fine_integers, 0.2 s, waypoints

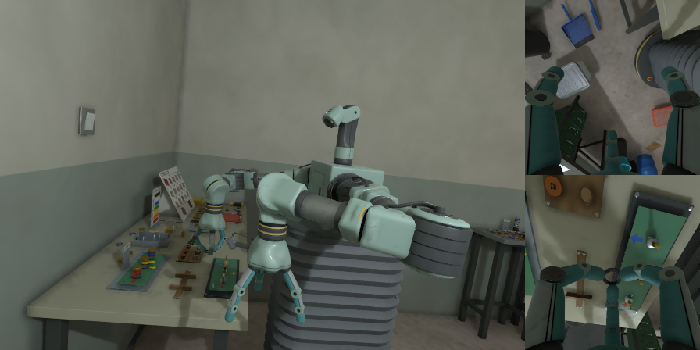R 459 -19 77, 0 -1 -100, -95 32 -1, 23, tips 0 -21 132, 17 10 133, -16 9 133. L 301 423 150, 0 0 -100, 7 -100 0, 142, tips 0 82 147, 71 -41 147, -71 -41 147. Base. Camera 380 1004 488, -8 -99 -11, -99 7 11
45927,-1880,7672,18287,-25540,132,2304,0,-2066,13247,1724,965,13257,-1556,933,13270,30133,42329,14987,31357,1144,7,14210,0,8200,14657,7108,-4106,14653,-7108,-4105,14653,0,0,0

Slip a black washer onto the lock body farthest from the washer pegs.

42390,3741,7640,20031,-24205,-27,826,0,-1790,13109,1426,850,13120,-1280,720,13117,30146,42275,15017,31359,1138,22,14210,0,8202,14656,7109,-4107,14652,-7108,-4105,14653,-2,1,1
